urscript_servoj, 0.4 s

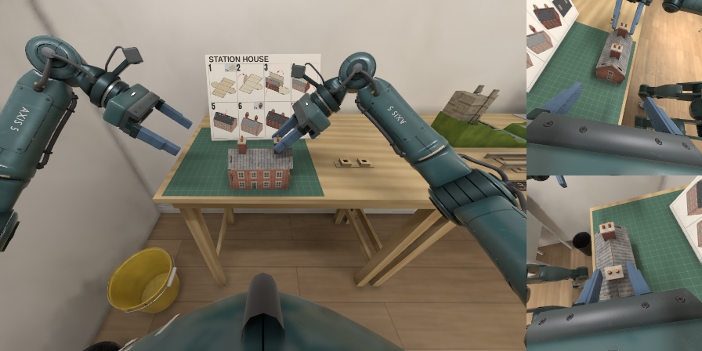R joints 72 28 -47 88 -82 88 -36, 504 -39 126, -1 69 -72, 100 3 1, 44. L joints 64 47 -31 95 -73 95 -38, 479 191 158, 7 -73 -68, -100 -9 -1, 110. Torso joints 268. Base. Head 0 41. Camera 113 0 354, 75 0 -66, 0 -100 0
servoj([1.2569, 0.4894, -0.8141, 1.5415, -1.4296, 1.5289, -0.6264]) # right
rq_move(153) # right
servoj([1.1213, 0.8242, -0.5331, 1.6542, -1.2666, 1.6614, -0.6709]) # left
rq_move(0) # left
set_torso([0.268])
set_base([0.000, 0.000, 0.0000])
set_head([-0.0007, 0.7195])

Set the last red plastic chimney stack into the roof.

servoj([1.2782, 0.5161, -0.7923, 1.5372, -1.3986, 1.5629, -0.6317]) # right
set_base([0.000, 0.000, 0.0001])
